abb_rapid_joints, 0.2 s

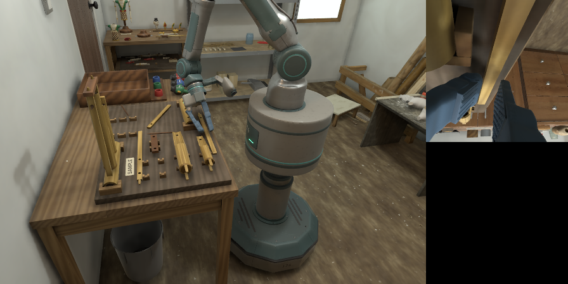R joints 13 34 132 51 52 -145, 363 82 811, -19 68 -71, -97 -2 24, 19. Torso joints 100. Base. Camera 539 956 1356, -18 -81 -56, -98 20 2
MoveAbsJ [12.8,33.7,132.3,51.4,52.5,-144.7], vmax, fine, tool0;
g_MoveTo 18.9;
Set_torso [100.2];
Set_base [0.0,0.0,0.0];

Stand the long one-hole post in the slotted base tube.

MoveAbsJ [12.7,35.3,131.7,51.7,52.0,-145.7], vmax, fine, tool0;
Set_base [0.1,0.1,0.0];
